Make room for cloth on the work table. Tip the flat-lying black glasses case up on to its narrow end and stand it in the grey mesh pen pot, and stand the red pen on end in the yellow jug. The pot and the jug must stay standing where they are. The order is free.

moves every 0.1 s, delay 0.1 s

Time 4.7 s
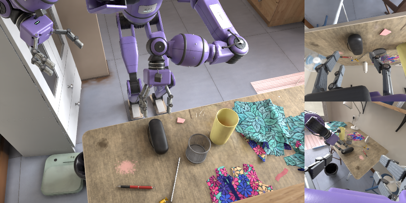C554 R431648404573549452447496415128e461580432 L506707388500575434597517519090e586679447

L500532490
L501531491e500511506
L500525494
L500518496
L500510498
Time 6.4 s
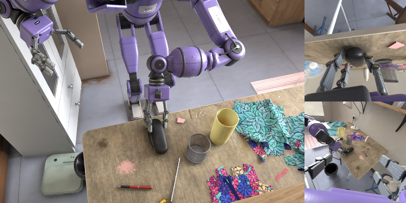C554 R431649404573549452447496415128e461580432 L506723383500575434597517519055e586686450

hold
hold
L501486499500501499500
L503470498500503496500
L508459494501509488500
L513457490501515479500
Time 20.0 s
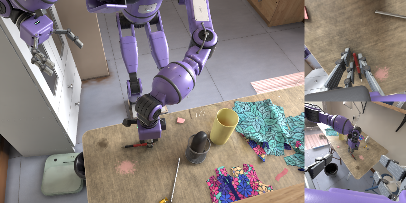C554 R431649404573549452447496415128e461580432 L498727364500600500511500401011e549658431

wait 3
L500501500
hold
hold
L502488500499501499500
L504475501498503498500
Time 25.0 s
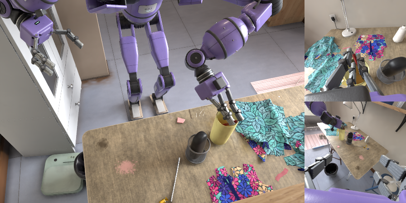C554 R431649404573549452447496415128e461580432 L572688367552547429419500441011e605627455

hold
hold
L500498500
L500486501
L498473504500500500540e501482506
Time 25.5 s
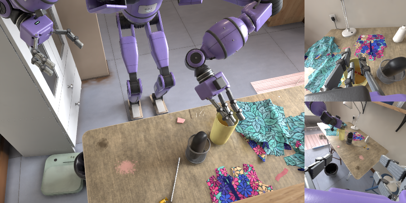C554 R431649404573549452447496415128e461580432 L572687368552547429419500441019e605626455

L491465512500500500540
L484462520500500500540
L479463529500500500540
L476466533500500500540
L479473528500500500540
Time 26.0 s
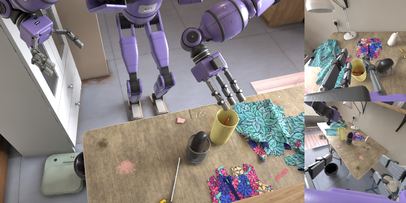C554 R431649404573549453447496415128e461580432 L563665380551547428419500442059e605614459

L485481520500499500531
L492491510
hold
L500500500
hold
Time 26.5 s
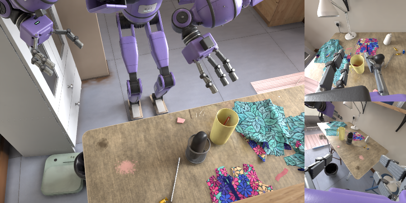C554 R431649404573549452447496415128e461580432 L559660386552547428419500441071e603611459

hold
hold
hold
hold
hold
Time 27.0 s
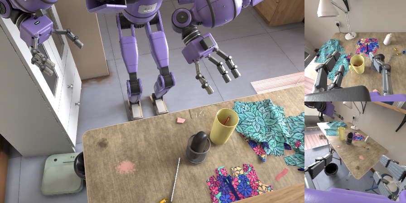C554 R431649404573549452447496415128e461580432 L559660386552547429419500441090e603611459

hold
hold
hold
hold
hold
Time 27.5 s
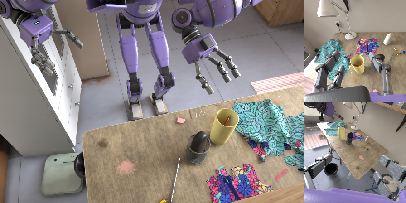C554 R431649404573549452447496415128e461580432 L559660386552547429419500441090e603611459

done
